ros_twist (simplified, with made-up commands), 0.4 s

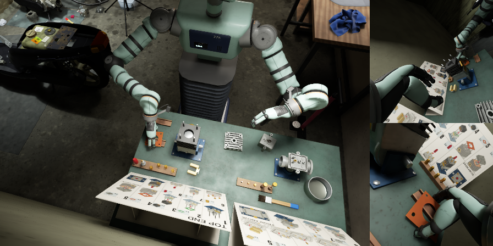R 567 -156 11, 1 0 -100, 99 14 1, 70, tips 13 -3 104, 18 81 105, 4 78 105. L 507 260 241, 23 -37 -90, -48 76 -44, 34, tips 12 -16 104, 17 -62 105, 3 -62 105. Base. Camera 933 93 969, -45 -12 -89, -24 97 -1

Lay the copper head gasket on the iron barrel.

right_twist: {linear: {x: 0.001, y: 0.009, z: 0.072}, angular: {x: 0.00, y: 0.01, z: -0.02}}
right_gripper: {position: 0.055}
right_thumb: {thumb_x: 0.000, thumb_y: 0.000, thumb_z: 0.000}
right_index: {index_x: 0.000, index_y: 0.000, index_z: 0.000}
right_middle: {middle_x: 0.000, middle_y: 0.000, middle_z: 0.000}
left_twist: {linear: {x: 0.001, y: -0.001, z: -0.001}, angular: {x: 0.00, y: 0.00, z: 0.00}}
left_gripper: {position: 0.034}
left_thumb: {thumb_x: 0.000, thumb_y: 0.000, thumb_z: 0.000}
left_index: {index_x: 0.000, index_y: 0.000, index_z: 0.000}
left_middle: {middle_x: 0.000, middle_y: 0.000, middle_z: 0.000}
cmd_vel: {linear: {x: 0.000, y: 0.000}, angular: {z: 0.000}}
